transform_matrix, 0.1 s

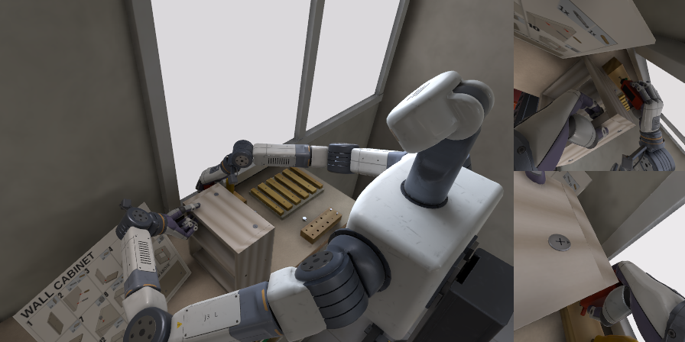R 680 18 154, 3 2 -100, 75 67 3, 36, tips 16 19 124, 21 70 125, 4 70 125, -13 66 122, -27 88 109. L 581 143 250, 1 -100 6, 0 6 100, 10, tips 15 -33 124, 23 -58 125, 6 -58 125, -10 -43 56, -22 -42 51. Base. Camera -71 545 1031, 54 -55 -64, -69 -73 4
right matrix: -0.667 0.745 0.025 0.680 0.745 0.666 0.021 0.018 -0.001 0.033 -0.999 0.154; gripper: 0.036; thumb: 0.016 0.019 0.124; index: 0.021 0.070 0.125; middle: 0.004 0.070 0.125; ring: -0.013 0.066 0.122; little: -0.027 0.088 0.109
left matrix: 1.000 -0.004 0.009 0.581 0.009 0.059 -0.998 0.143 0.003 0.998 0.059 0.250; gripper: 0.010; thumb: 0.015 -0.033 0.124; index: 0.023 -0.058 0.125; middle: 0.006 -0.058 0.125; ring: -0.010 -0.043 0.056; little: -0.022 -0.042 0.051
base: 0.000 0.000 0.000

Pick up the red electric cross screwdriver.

right matrix: -0.665 0.746 0.020 0.681 0.746 0.665 0.017 0.017 0.000 0.027 -1.000 0.152; gripper: 0.021; thumb: 0.018 0.051 0.114; index: 0.020 0.046 0.117; middle: 0.004 0.055 0.120; ring: -0.012 0.060 0.120; little: -0.027 0.087 0.110
left matrix: 1.000 0.006 0.010 0.581 0.010 0.050 -0.999 0.144 -0.006 0.999 0.050 0.240; gripper: 0.000; thumb: 0.019 -0.072 0.104; index: 0.022 -0.049 0.121; middle: 0.006 -0.048 0.120; ring: -0.011 -0.042 0.056
